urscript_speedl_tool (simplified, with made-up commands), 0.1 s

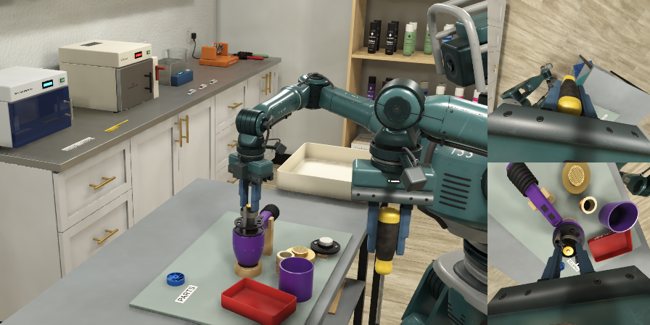R 25 604 1410, 0 100 0, 69 0 -72, 28. L 214 407 811, 0 100 -1, -99 0 16, 29. Base. Camera 1622, 1 33 94, 100 -2 0

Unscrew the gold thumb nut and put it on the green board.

right: speedl(in_tool([0.000, -0.001, -0.074, 0.00, 0.00, 0.57]), a=5)
right: rq_move(191)
left: speedl(in_tool([0.000, 0.000, 0.000, 0.00, 0.00, 0.00]), a=5)
left: rq_move(253)
set_base([0.000, 0.000, 0.00])
